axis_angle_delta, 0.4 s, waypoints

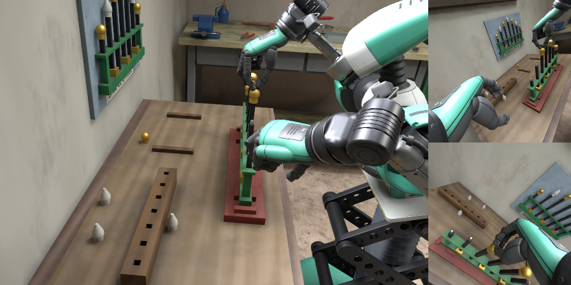R 449 58 303, 2 2 -100, 100 10 2, 0, tips 15 41 122, 24 53 124, 6 55 123, -10 40 62, -21 39 56. L 417 388 280, 3 -43 -90, -85 47 -25, 42, tips 15 -18 125, 24 -76 126, 6 -75 125, -10 -40 66, -21 -39 60. Base. Camera 497 935 615, 5 -88 -48, -100 -8 5

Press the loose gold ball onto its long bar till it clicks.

right position: 0.2 -0.1 -2.1; rotation: -0.72 0.70 0.01 1.1; thumb: 0.0 0.1 0.0; index: -0.1 -0.1 0.0; middle: 0.0 0.0 0.1; ring: -0.1 0.1 -0.3; little: 0.0 0.1 -0.2
left position: 0.2 0.0 -0.1; rotation: -0.03 1.00 0.09 0.1; gripper: 4.3; thumb: 0.0 0.0 0.0; index: 0.0 0.0 0.0; middle: 0.0 0.0 0.0; ring: 0.0 0.0 0.0; little: 0.0 0.0 0.0
base: 0.0 0.0 0.0
